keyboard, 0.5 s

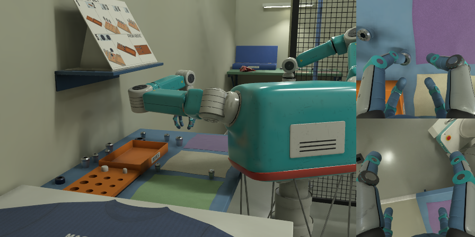R 503 346 1681, 0 100 0, -97 0 -24, 126, tips 0 -73 123, 72 0 123, 0 72 123, -72 0 123. L 29 392 1614, 0 100 0, 89 -1 46, 50, tips 0 32 123, 31 0 123, 0 -31 123, -31 0 123. Base. Camera 488, 0 22 98, 100 1 0

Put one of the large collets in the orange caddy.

L> a14 f14 s1 x1
